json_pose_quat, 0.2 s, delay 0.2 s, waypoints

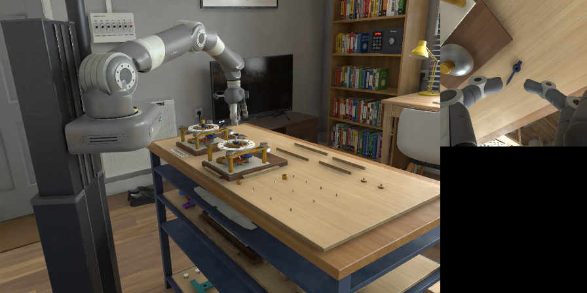R 424 659 73, 3 -1 -100, 20 98 0, 33, tips 0 -29 158, 30 125 157, 0 27 160, -30 123 159. Base. Camera 357 -942 461, -1 95 -30, 100 -1 -5
{"arm": {"position": [0.424, 0.659, 0.073], "rotation": [0.015, 0.099, 0.995, -0.003], "gripper": 0.033, "thumb": [0.000, -0.029, 0.158], "index": [0.030, 0.125, 0.157], "middle": [0.000, 0.027, 0.160], "ring": [-0.030, 0.123, 0.159]}, "base": [0.000, 0.000, 0.000]}

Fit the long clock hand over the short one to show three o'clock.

{"arm": {"position": [0.424, 0.667, 0.053], "rotation": [0.017, 0.067, 0.998, 0.001], "ring": [-0.030, 0.125, 0.156]}, "base": [0.000, 0.000, -0.001]}
